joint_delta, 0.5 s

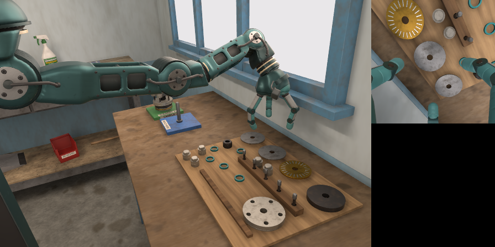R joints -12 72 34 -37 -90 -117, 703 62 134, 0 0 -100, -55 84 0, 99, tips 0 -58 152, 50 29 153, -50 29 153. Torso joints 539. Base. Camera 286 -580 498, 20 88 -43, 96 -27 -10

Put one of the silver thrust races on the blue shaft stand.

R500505505500492494501t500500500i500500500m500500500 T444 B500500500
